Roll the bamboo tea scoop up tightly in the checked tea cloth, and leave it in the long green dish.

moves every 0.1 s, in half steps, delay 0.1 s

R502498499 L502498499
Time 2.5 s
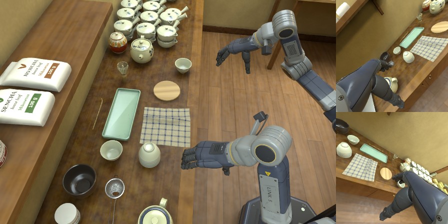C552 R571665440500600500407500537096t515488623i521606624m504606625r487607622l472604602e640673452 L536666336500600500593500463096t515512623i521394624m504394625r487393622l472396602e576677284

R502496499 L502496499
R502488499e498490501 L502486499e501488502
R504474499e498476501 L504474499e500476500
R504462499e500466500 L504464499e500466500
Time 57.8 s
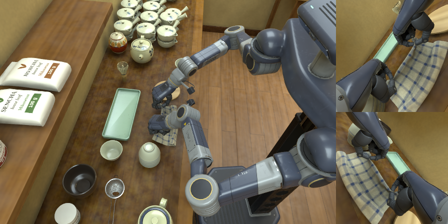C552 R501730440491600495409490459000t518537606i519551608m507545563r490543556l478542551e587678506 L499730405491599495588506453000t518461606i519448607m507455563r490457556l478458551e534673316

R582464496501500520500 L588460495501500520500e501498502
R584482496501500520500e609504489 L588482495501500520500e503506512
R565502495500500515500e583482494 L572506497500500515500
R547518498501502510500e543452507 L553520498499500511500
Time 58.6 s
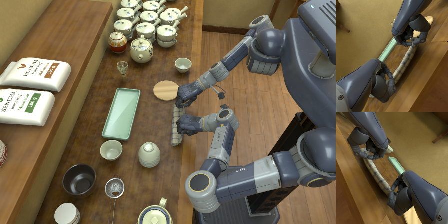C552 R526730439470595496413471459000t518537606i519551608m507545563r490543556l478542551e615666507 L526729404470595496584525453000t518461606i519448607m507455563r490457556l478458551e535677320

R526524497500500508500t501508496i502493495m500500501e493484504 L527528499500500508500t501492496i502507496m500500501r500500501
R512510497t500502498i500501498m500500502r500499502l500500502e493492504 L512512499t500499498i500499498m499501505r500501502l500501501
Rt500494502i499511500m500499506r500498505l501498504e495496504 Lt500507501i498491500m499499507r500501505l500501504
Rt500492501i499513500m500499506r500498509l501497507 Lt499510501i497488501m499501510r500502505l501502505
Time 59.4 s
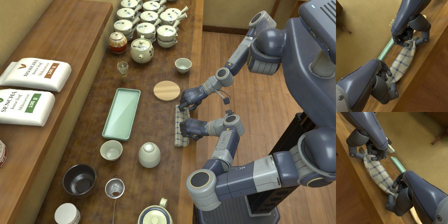C552 R530734439466594496415467460011t518528607i517566608m506544571r490540565l479539559e614662508 L530734404465594496583529453011t518472606i518435608m506456573r490459562l479460556e536681323

R504490499500500494500t499492500i499508500 L501490498500500494500t499509500i499492500r500500502l500500502
R508474500499500482500t497488501i498512500 L501474498499500482500t498511501i498488500m500500501r500500502l500500502
R504464499498498471500i499511499 L496466499498500471500t498510501
R495466497500500469500t498493500 L489466499498500469500t498506500i499494500
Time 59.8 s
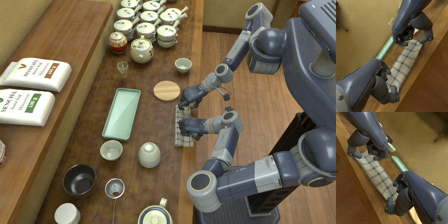C552 R531731439475597495412475460024t516520607i516574608m506544574r490540566l479539559e607654510 L530730404474597496586521453024t516480607i516426608m506456574r490459564l478460559e536680322

R484476496501500475500t500497500 L470476498498500469500r500501501
R487488497500500485500 L446488500500500469500t500502499l501501501
R496494499t501500500 L449494502502500477500e499488482
L477496500t501500500e498490492
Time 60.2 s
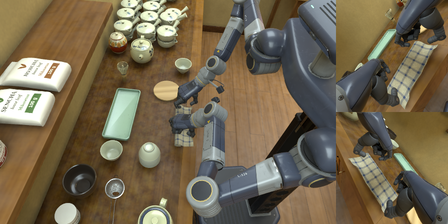C552 R529727439491599495409490459030t515516607i516578607m506544574r490540566l479539559e587631507 L522727404498600495588500453029t515484607i516422608m506456574r490460566l478461560e535677317

hold
hold
R501500498
hold
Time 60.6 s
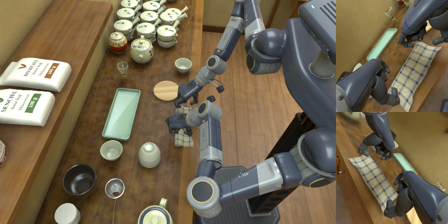C552 R529726439491599495409489459030t516516607i516578607m506544574r490540566l479539559e587630507 L521726405500600495588498453029t516484607i516422608m506456574r490460566l479461560e535675316

hold
R502500499 L502498499
hold
R501500498
hold
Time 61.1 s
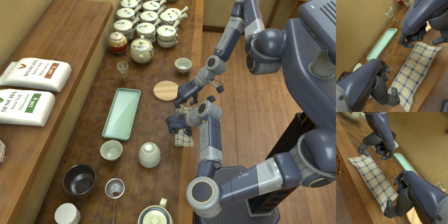C552 R529727439491599495409489459030t516516607i516578607m506544574r490540566l479539559e587631507 L521726405500600495588498453029t516484607i516422608m506456574r490460566l479461560e535675316

hold
R479516485502498493500e444508490 L498524486506502500500
R459532472505498486500e400518482 L496546476514502498500
R461536471505498486500e415526484 L495544481512502499500
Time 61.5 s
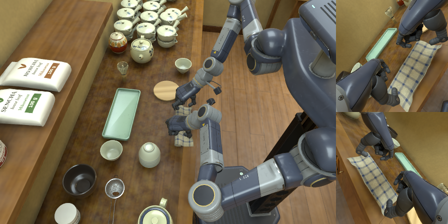C552 R526729437494600496409493458030t516516607i516578607m506544574r490540566l479539559e582632507 L521730403500600498588500452029t516484607i516422608m506456574r490460566l479461560e536677313

R478534481e450528491 L498532492
R494530493501500498500e477532500 L504524499
R502526499e493534506 L506522500
R504514499e497520503 L504514499
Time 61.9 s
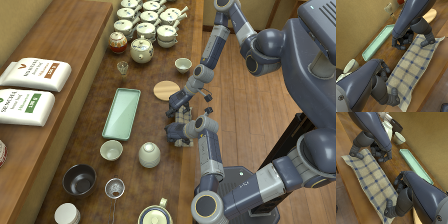C552 R521737434500600498409499458030t516516607i516578607m506544574r490540566l479539559e569638505 L520737402500600502587501451029t516484607i516422608m506456574r490460566l479461560e540682308

R502504499e498506501
Rt500499500e498500501
Rt501505499i500496500 Lt501496500i501504500
Ri500495500 Lt501495500i501505500
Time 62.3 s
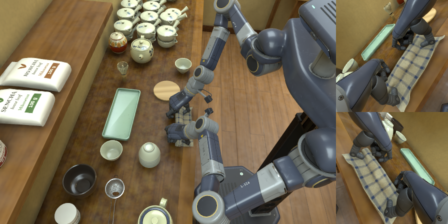C552 R521738434500600498409499458029t516517607i516578607m506544574r490540566l479539559e569640505 L520738402500600502587501451029t516483607i516422608m506456574r490460566l479461560e540682308

Rt501505500
Rt501503500i501495500 Lt500496500i500505500
Ri500495500 Lt500497500i500505500
Li500505500
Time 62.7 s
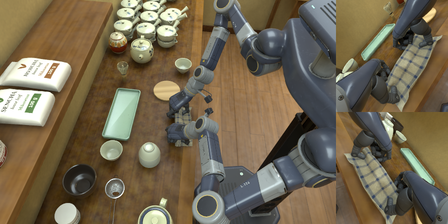C552 R521738434500600498409499458021t517522606i517572607m506544574r490540566l479539559e569640505 L520738402500600502587501451021t516479606i517429608m506456574r490460566l479461560e540682308

Rt500502500i500495500 Li501505500
Rt500503500i500495500 Lt501497500i501505500
R501500498t500503500 Lt501496500i501505500
Rt500504500i500495500 Li501505500
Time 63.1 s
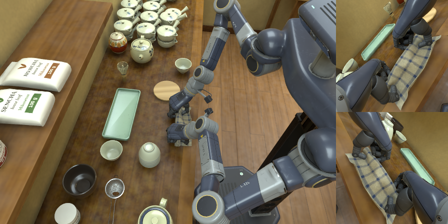C552 R521738434500600498409499458016t517524606i517566607m506544574r490540566l479539559e569640505 L520738402500600502587501451016t517476606i518434608m506456574r490460566l479461560e540682308

Ri501495501 Lt500496501i500505500
Rt501503501 Lt500496501i500505500
Rt501504501i501495500 Li500505500
Ri500495500 Lt500496500
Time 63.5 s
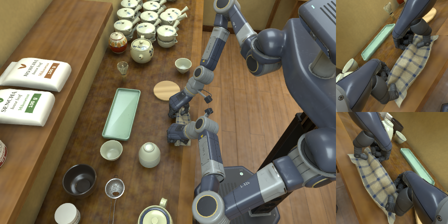C552 R521738434500600498409499458010t517528606i518561608m506544574r490540566l479539559e569640505 L520738402500600502587501451009t517472606i518440608m506456574r490460566l479461560e540683308

Rt500504500 Lt500496500
Rt500504500 Lt500496500i500502500
Rt500504500 Lt500496500
Rt500504500 Lt500496500
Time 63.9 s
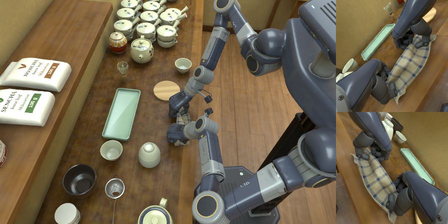C552 R521738434500600498409499458004t518532606i518558608m507544574r490540566l479539559e569640505 L520738402500600502587501451004t517468606i518442608m506456574r490460566l479461560e540683308

Rt500505500 Lt500496500
Lt501500500
Rt500502499i501497498m500500499 Lt501498499i501504498m500500498r500500499l500499498
Rt500502498i501495497m500500497r500500497l500500498 Lm500500497r500500497l501500497
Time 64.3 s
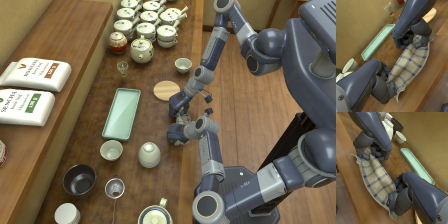C552 R521738434500600498409499458002t518535607i518558609m507544574r490540566l479539559e569640505 L520738402500600502587501451002t517466606i518442608m506456574r490460566l479461560e540683308

Ri501495498l501500497 Lm500500497
Rm500500497 Lm500500497r500500497l500500497
Rm500500497r500500497l501501497 Lm500500497r500500497
Rm500500497 Lt500498499m500500497l500499498
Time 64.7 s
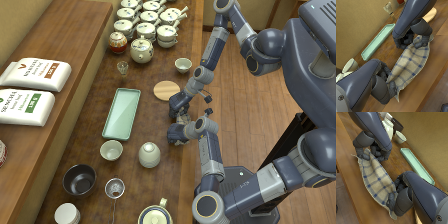C552 R521738434500600498409499458001t518534606i519556608m507544571r490540563l479539557e569640505 L520738402500600502587501451001t518466606i519443607m506456570r490460562l479461556e540683308

Rt500503499m500500497r500500497 Li500503499m500500497r500499498l500499498
Rm500500497r500501498l500501498 Lr500499498
Re510516506 Lt500498500
Re525532514 L501500498r500499499
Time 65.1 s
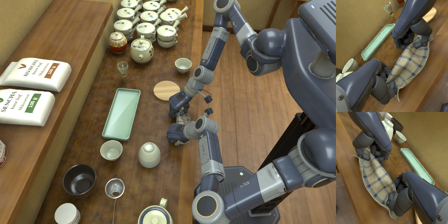C552 R521738434500600498409499458001t518534606i519556608m507544567r491541560l479540554e569640505 L520738402500600502587501451000t518465605i519444607m506456567r490459560l478460554e540683308

R502500499r499501499e536546517
Re539556514
Re541556514
Re544560511
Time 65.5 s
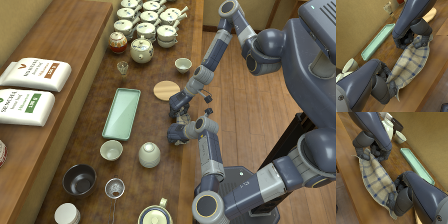C552 R521738434500600498409499458001t518534606i519556608m507544566r490542559l479541553e576650508 L520738402500600502587501451000t518465606i519444608m506456567r490459559l478460554e540683308

Re547566506 Lt500497499i501503499
R502498499e544562501 L501498498
R502482499e523524500 L501482498
R501462498 L501462498
